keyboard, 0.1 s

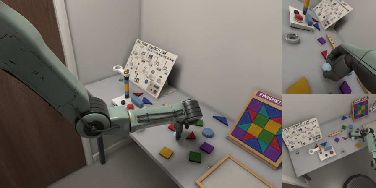R 191 649 663, 0 100 0, 20 0 98, 29, tips 20 31 149, 31 81 150, 7 79 150, -13 50 69. Base. Camera 704, 1 54 84, 100 -2 0

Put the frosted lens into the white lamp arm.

> a14 r13 w18 x15
